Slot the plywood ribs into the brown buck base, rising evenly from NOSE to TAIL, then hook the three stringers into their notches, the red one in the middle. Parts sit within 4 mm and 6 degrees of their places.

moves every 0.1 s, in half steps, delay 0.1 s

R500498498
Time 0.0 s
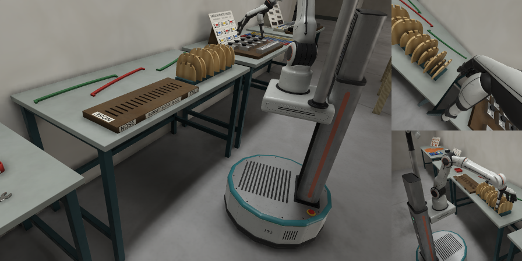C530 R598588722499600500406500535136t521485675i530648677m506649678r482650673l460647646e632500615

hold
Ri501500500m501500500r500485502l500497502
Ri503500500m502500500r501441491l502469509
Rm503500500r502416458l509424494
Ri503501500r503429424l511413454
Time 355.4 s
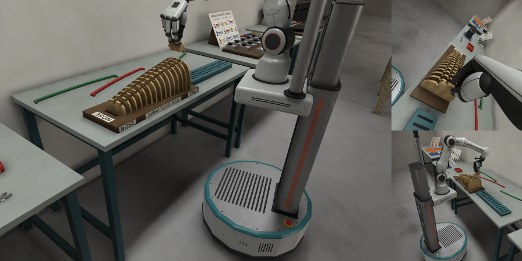C530 R477580601502600503444503417002t521554677i534577678m509579678r485561580l469560572e568478573

R441514411
R443516413
R443518413
R443520413500500502500
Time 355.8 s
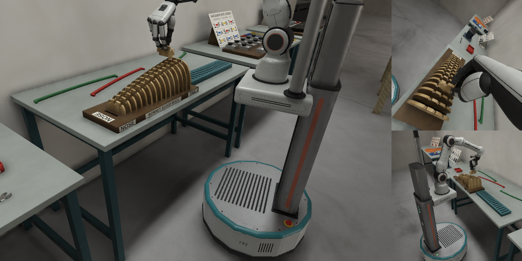C530 R465582584502600503444504417002t521554677i534577678m509579678r485561580l469560572e565479570

R443522411
R443522413
R443520413
R441522413500500504500
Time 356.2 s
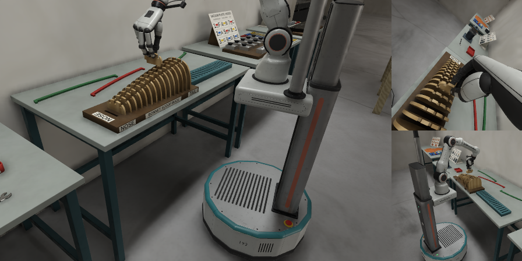C530 R453587564504600504444505417002t521554677i534577678m509579678r485561580l469560572e557481566

R441524413
R443524415
R443524413
R443526413500500504500
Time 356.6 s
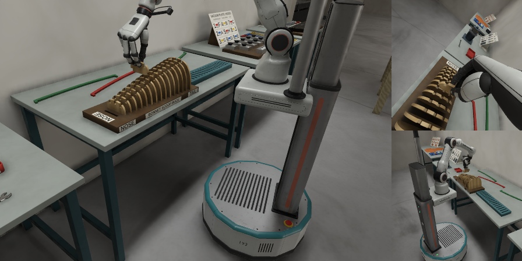C530 R440593544504600505444506417002t521554677i534577678m509579678r485561580l469560572e547486561

R443528417
R443528415
R443528417
R443530417
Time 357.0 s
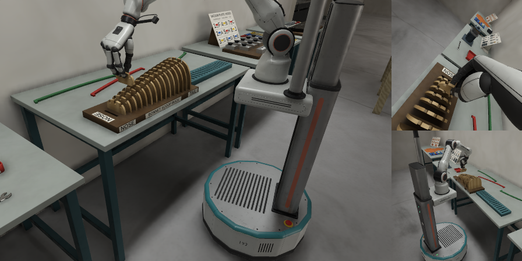C530 R426600522504600506445507417002t521554677i534577678m509579678r485561580l469560572e533497552

R450534425500500502500
R458534436502500502500
R467534454504500502500
R478536473508500500500
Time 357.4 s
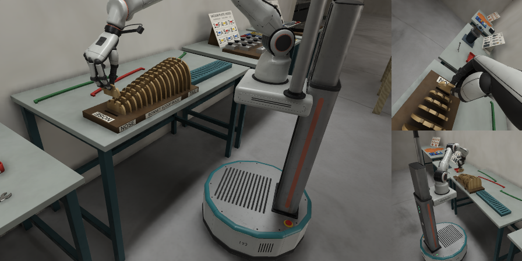C530 R417606508505600507445509417002t521554677i534577678m509579678r485561580l469560572e525506547

R489538487512502495500
R496538492518502493500
R498536492524502491500
R498534492527502488500
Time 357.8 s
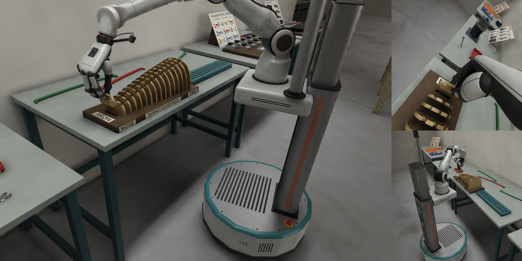C530 R414615504510598517445519419002t521554677i534577678m509579678r485561580l469560572e519516542

R498530492525502487500
R498524496521502489500i497491497m499492496
R498516498518502493500
R500510498512500495500
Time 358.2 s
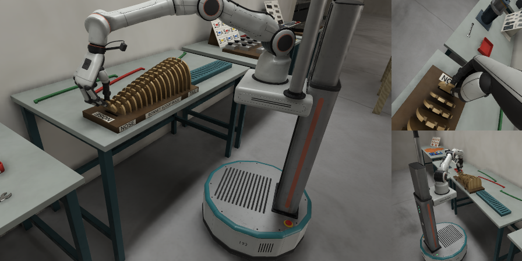C530 R413622503520591535446540426002t521554677i534578679m509578678r485561580l469560572e513534534

R504504498506500498500
hold
R502496502
hold
